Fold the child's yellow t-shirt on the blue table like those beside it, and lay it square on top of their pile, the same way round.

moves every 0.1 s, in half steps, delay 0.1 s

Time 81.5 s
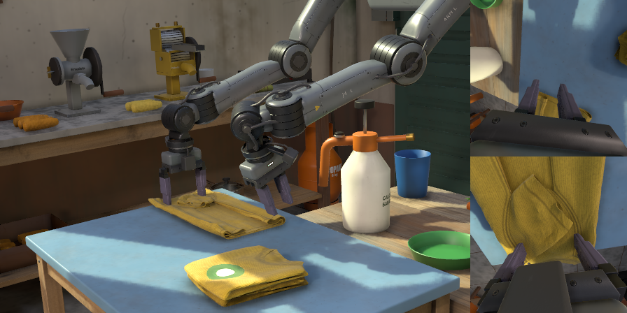C514 R462638696500600500418500443094e537554735 L521622619528594520423534447037e589546632

hold
hold
hold
R498506508
R495506512
R493506516 L500500502
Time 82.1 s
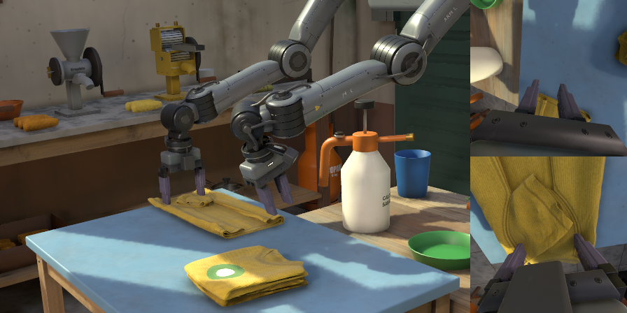C514 R461638697500600500418500443094e537554736 L521622619528594520423534447037e589546632

R493506516
hold
hold
hold
hold
R502498502 L496500500500506500500
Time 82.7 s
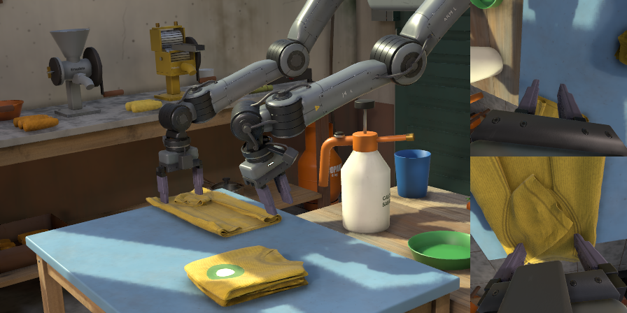C514 R460638699500600500418500443094e536554737 L521622619528594520423534447037e589546632

R502490504 L492500500498514502500
R502482502 L490500501496518504500
R502476500 L490500501496518506500
R502476498 L486500499498520506500
R502476498498502500500 L486500499498522506500
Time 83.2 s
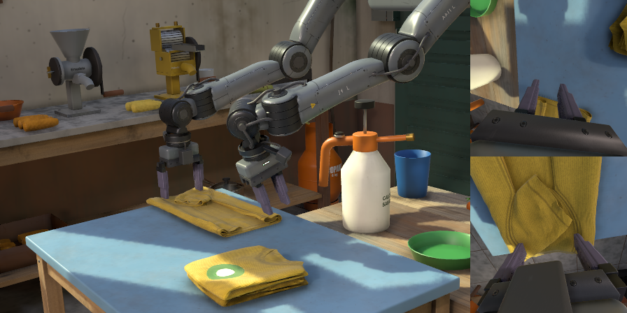C514 R460635699500600501418500443094e538555737 L519622620527595515416531456037e587545631

R500476496496510500500 L484498499496524506500
R504478494492520502494 L484500501496526506503
R509478489490528503500 L482500501496528508500
R515478487490532501487 L482500501496528508500
R523478483490534501500 L482500501494528508500
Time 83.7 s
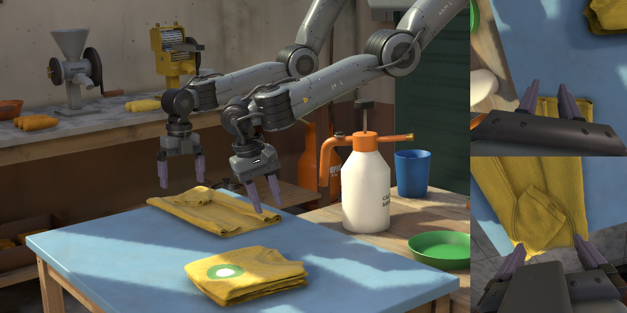C514 R461628698498600495411496455094e543558737 L515622620524597506406524477037e585542630

R527478478488534503492 L480498499494530508500
R533480476488534503500 L480500501496532508500
R537482474488536501494 L478500501496532508500
R536484472488536501500 L478498501497532510500
R536488472488536503493 L478498501497532510500
